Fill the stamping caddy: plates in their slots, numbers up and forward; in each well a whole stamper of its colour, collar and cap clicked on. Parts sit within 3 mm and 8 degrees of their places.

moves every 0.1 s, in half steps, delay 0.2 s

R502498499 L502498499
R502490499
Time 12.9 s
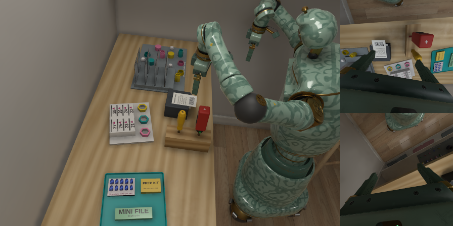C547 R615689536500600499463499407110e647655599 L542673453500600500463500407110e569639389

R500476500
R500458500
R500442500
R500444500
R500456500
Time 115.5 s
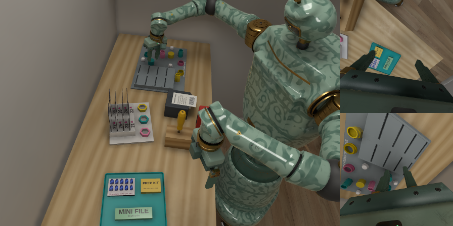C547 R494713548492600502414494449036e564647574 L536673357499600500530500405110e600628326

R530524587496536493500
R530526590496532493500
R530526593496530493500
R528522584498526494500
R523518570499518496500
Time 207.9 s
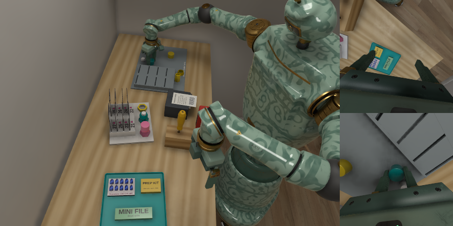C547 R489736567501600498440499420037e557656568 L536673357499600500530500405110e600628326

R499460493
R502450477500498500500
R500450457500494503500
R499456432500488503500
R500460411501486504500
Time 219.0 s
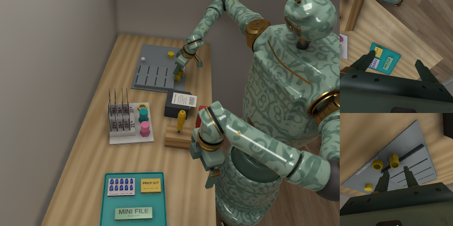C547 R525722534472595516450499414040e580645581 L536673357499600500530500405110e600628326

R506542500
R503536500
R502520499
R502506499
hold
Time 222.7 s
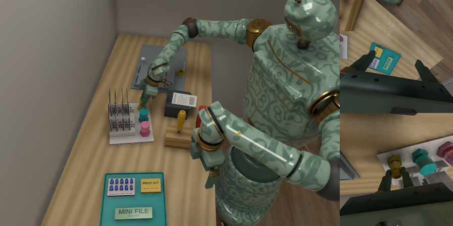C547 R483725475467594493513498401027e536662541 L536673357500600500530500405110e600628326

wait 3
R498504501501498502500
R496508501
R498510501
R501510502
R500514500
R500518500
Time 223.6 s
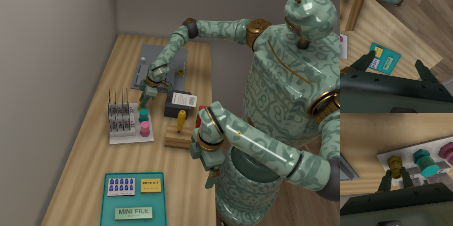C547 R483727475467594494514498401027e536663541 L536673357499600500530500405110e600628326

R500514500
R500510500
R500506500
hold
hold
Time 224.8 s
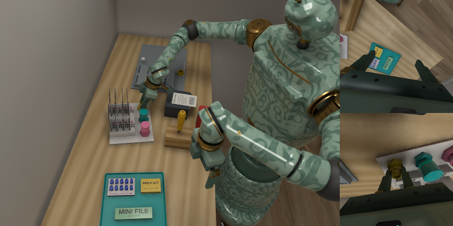C547 R483730475467594494514498401031e536664540 L536673357499600500530500405110e600628326

hold
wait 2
R501478502
R500454503
R501444507
R500444516502502499500
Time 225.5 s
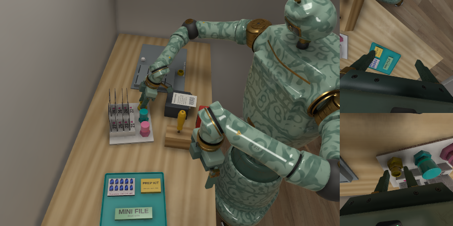C547 R482725475467594494514498401039e536662541 L536673357500600500530500405110e600628326

R498450528502506499500
R498458544500510497500
R498468565499514496500
R496480585499518496500
R496492596499520496500
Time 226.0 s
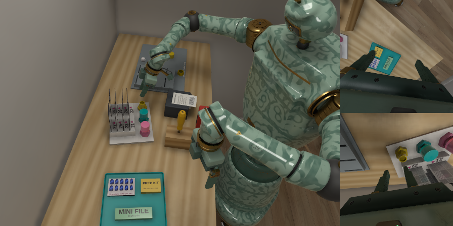C547 R482712488468595496505498400039e539655548 L536673357499600500530500405110e600628326

R495500602500524494500
R496508603499526493500
R496512603499528493497
R495514605499530493500
R494516603499530493500
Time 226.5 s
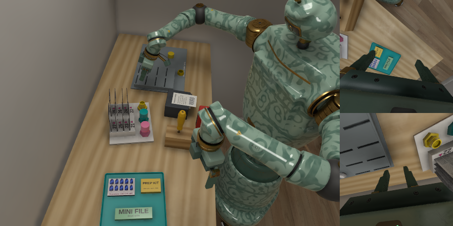C547 R481714513473596502484497401035e549653561 L536673357499600500530500405110e600628326

R495518602499530493500
R495518602499528493500
R495520602500528494500
R494520600500526494497
R494520600500524494500
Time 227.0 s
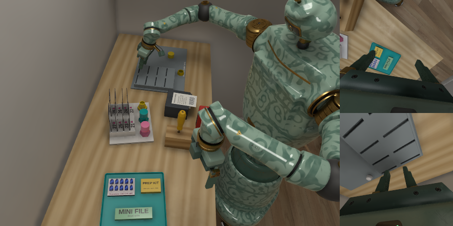C547 R479719541481598507457498410036e555653567 L536673357499600500530500405110e600628326

R491520597499522496500
R489516586500516497500
R490514572502510499500
R492510552502506499500
R493506535
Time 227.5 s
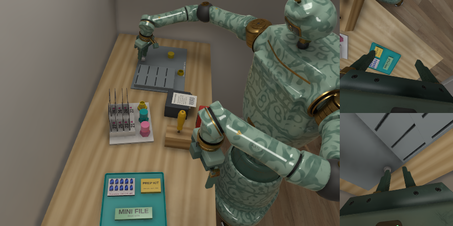C547 R476725566487599508441499419033e554654566 L536673357499600500530500405110e600628326

R495502525501502502500
R496502517
R498500510
hold
hold
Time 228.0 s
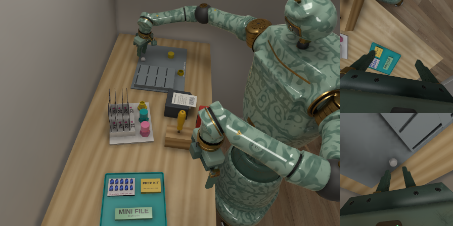C547 R475726572487599509440499420033e553655564 L536673357499600500530500405110e600628326

hold
R502500499
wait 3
R507514499
R514530498499500498500
R513536500
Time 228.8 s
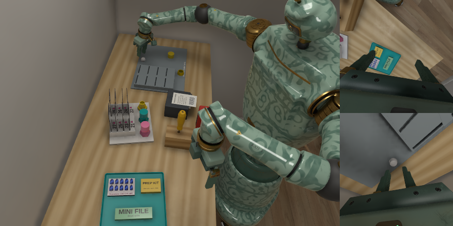C547 R475726572487599509440499420033e553656565 L536673357499600500530500405110e600628326

R507532499
R504518499
hold
hold
R500498500500500500467
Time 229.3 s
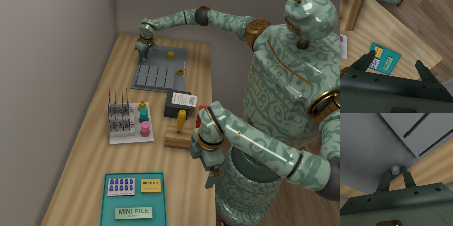C547 R477734572488599508440499420033e554658565 L536673357500600500530500405110e600628326

hold
hold
hold
hold
hold
R502480499
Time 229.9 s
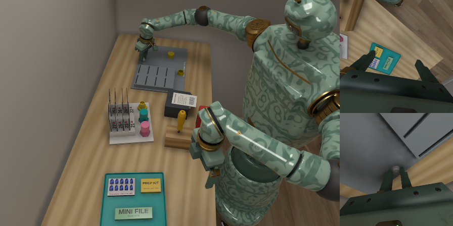C547 R477734572488599508440499420021e553658564 L536673357499600500530500405110e600628326

R502460493
R503452479500498500500
R504452459500494500500
R505456432500488500500
R507460413500482500500
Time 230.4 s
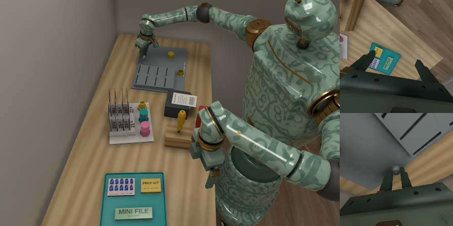C547 R478723565487599508443499418021e556654567 L536673357500600500530500405110e600628326

R506466400500478500500
R507472394499476498500
R507478394499472498500
R507480394497470500500
R507482391497470500500
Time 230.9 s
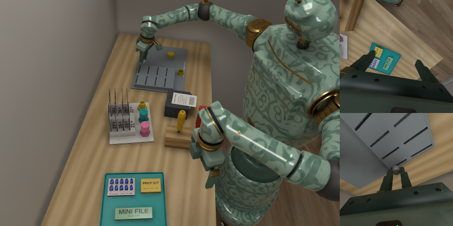C547 R479715540485599506461500408021e554652566 L536673357500600500530500405110e600628326

R507482391500470500500
R508484393500470500500
R508486393498470501500
R507490391498472501500
R507496391500472500500
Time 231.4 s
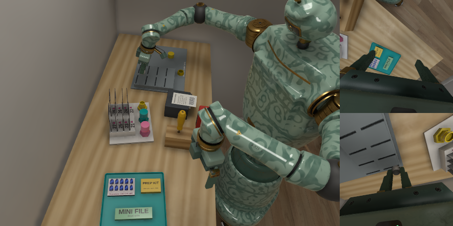C547 R481711510484599501489499401021e545652557 L536673357500600500530500405110e600628326

R507502394500474500500
R506508397498478501500
R507518410498484501500
R507526428500488500500
R505530454500492500500
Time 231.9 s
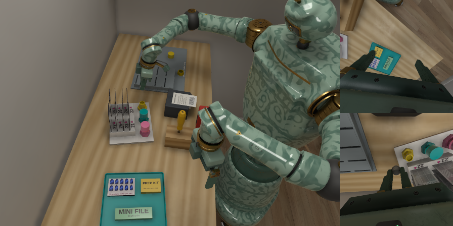C547 R483714480484599497512499401021e535655542 L536673357499600500530500405110e600628326

R502530477
R502524493
R502518499
R502508499
hold
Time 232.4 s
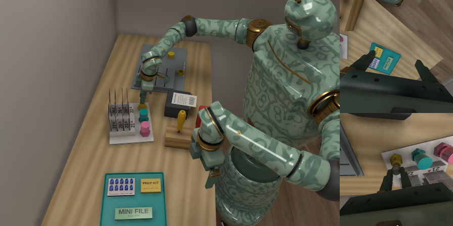C547 R483720475484599497514499401021e533658536 L536673357499600500530500405110e600628326

hold
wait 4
R502502499497500500500
R502506499
R502508499
R502510499
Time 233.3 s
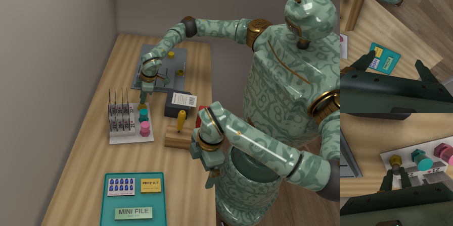C547 R483721475484599496514498401021e533659537 L536673357499600500530500405110e600628326

R502512499
R500512500498498501500
R501506502
hold
hold
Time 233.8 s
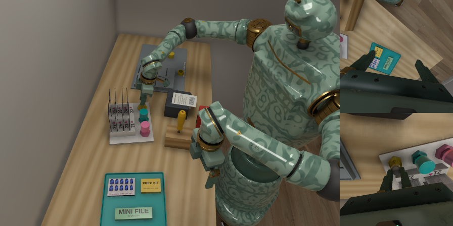C547 R483724475484599495515498401021e534661537 L536673357500600500530500405110e600628326

hold
hold
R500500500500500500512
hold
hold
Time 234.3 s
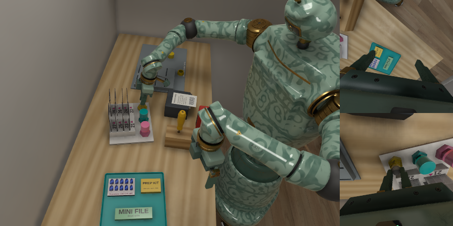C547 R483724475484599495515498401026e534661537 L536673357499600500530500405110e600628326

hold
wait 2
R503480500
R504460505
R510456515500502500500
R518462530
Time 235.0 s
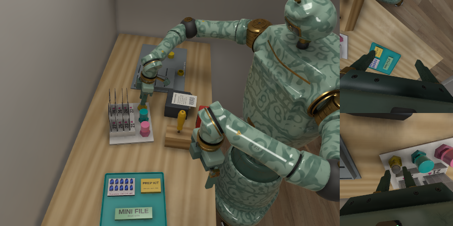C547 R484719475483598495514498401033e534658538 L536673357500600500530500405110e600628326

R530470551500504497500
R542478570500506494500
R552488582499508493500
R557496591501510492503
R560504594501510492500
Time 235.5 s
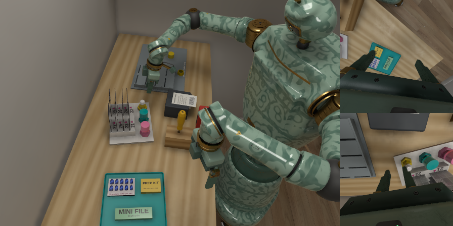C547 R493713490486599496510497401033e542654553 L536673357500600500530500405110e600628326

R560508594501510492504
R560510594499512490500
R560514591501512489504
R560518591501512489500
R560524591501512492500
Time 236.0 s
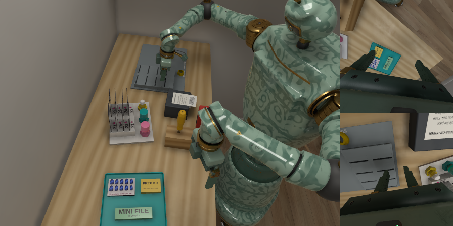C547 R510716518494600497498497400044e560650571 L536673357499600500530500405110e600628326

R560526588501510492500
R560528585501510492500
R555526576500508494500
R548522565499506496500
R536516548
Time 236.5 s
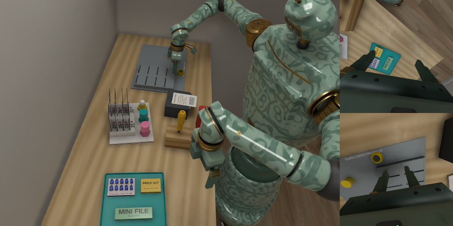C547 R524723539499600498490498401044e580644581 L536673357499600500530500405110e600628326

R524510534502502499500
R517506523
R513504515
R507502508
hold
